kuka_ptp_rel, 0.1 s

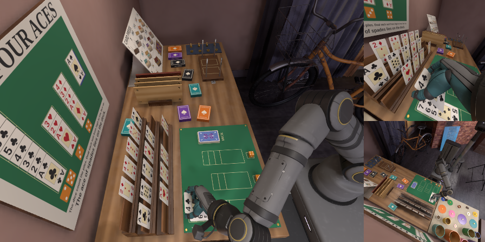R joints 23 43 62 98 91 -84 -13, 563 66 940, 57 0 -82, 1 -100 0, 29, tips 13 9 105, 13 66 105, 5 37 58. Torso joints 494. Base. Camera 560 235 1524, 1 -64 -77, -100 4 -4

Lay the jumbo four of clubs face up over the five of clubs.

PTP_REL {A1 0.77, A2 0.39, A3 0.19, A4 2.72, A5 1.96, A6 -0.18, A7 0.07}
GRIP(14.4)
